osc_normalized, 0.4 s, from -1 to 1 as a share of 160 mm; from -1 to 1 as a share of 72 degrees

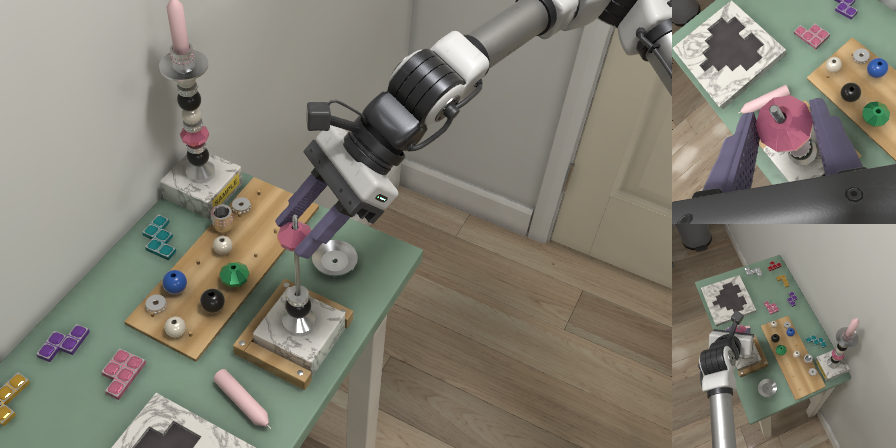R 741 198 219, 45 56 -70, 79 -62 0, 40. Camera 447 782 977, 26 -61 -75, -92 -40 1

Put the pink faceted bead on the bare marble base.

[-0.001, 0.002, -0.386, 0.000, 0.000, 0.000, 0.38]
